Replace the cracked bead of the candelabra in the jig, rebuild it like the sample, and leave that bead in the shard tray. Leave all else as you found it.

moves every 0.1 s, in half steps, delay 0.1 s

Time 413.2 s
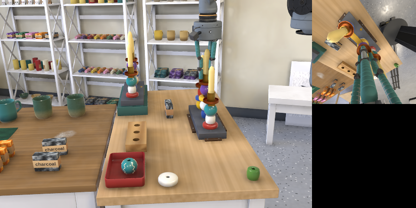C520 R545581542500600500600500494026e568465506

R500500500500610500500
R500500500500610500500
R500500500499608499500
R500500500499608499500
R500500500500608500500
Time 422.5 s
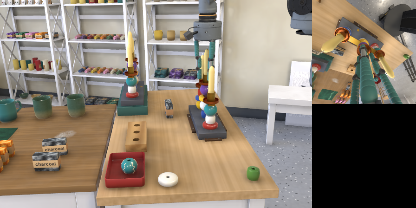C520 R544581542500600500599500486036e568466506

R500500500500388500500
R500500500499390501500
R500500500497390500500
R500500500500388500500
R500500500500388500500
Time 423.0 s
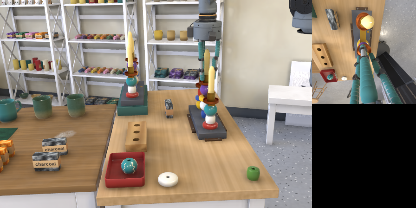C520 R544581542500600500570500571036e569464509

R500500500500390500500
R500500500497390500500
R500500500497388500500
R500500500500388500500
R500500500500388500500e503498500
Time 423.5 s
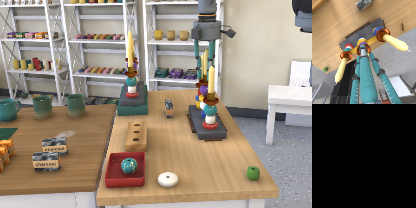C520 R544581542500600500465500594036e571464511

R500500500499390501500
R500500500499390501500
R501500501500394500486
R501500501500416500500
R499500499500452500500
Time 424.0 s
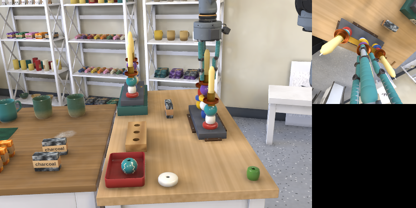C520 R545581542500600500404500530036e572464512

R499500499500516500500
R500500500500576500500
R500500500500606500500
R500500500500610500500
R500500500500610500500
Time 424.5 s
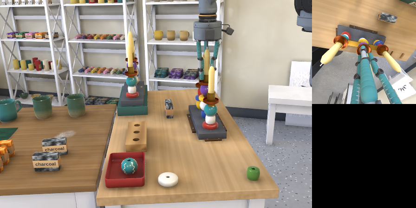C520 R544581542500600500421500562027e572464512

R500500500500610500493
R500500500500610500504
R500500500500608500500
R500500500501610499500
R500500500501610499500
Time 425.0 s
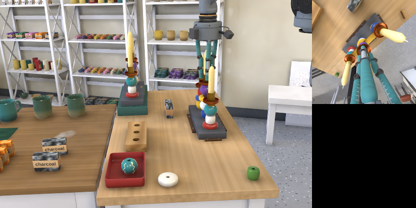C520 R545581542500600500511500599027e571464510

R500500500500610500500
R500500500500608500500e492506488
R500500500500610500500
R500500500500610500500
R500500500500610500500
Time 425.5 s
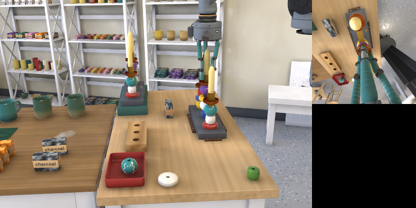C520 R545581542500600500585500552027e569465508

R500500500500608500500
R500500500500608500500
R500500500500610500500
R500500500501610499500
R500500500501610499500
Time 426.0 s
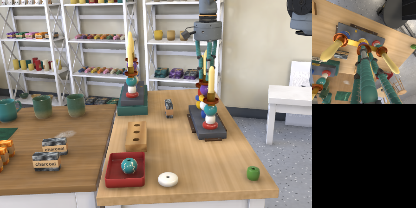C520 R545581542500600500589500455027e568466506

R500500500500610500500
R500500500500608500500
R500500500500608500500
R500500500500610500500
R500500500501610499500
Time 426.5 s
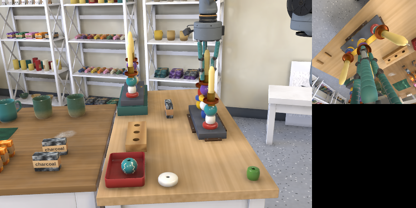C520 R545581542500600500499500400027e568468503

R500500500499602499500
R500500500500564500500
R500500500500526500500
hold
hold
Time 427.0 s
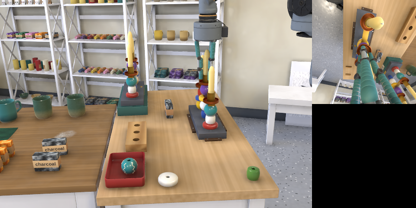C520 R545581542500600500443500418026e567469502

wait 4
R500502500
hold
hold
R500500500500482500510
R500500500500460500500
R500500500500434500500
R500500500500416500500
R500500500500406500500
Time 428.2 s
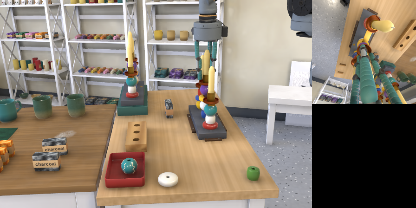C520 R545581542500600500468500405036e567469502

R499500501500406500500
R500500500500406500500
R500500500499406501500
R500498500499404501500
R500498500500404500500
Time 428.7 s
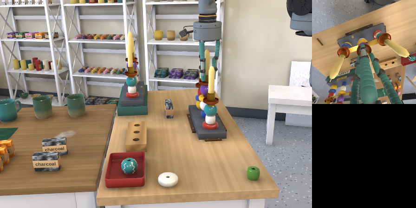C520 R544581542500600500551500414036e568467504

R500500500500406500500
R501500499500410500485
R500500500500426500500
R500500500500454500500
R500500500500518500500
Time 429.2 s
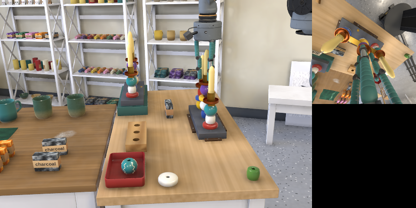C520 R544581541500600501597500474035e568465506

R500500500500570500500
R500500500500560500500
R500500500499526501493
hold
hold
